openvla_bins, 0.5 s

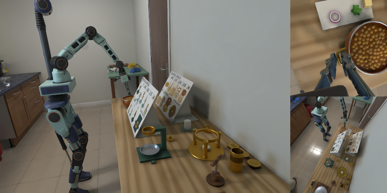R -138 -13 1686, 30 95 14, 17 9 -98, 15. Base. Camera 565, -6 -95 -31

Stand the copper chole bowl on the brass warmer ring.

135 150 131 128 128 128 27 128 128 128
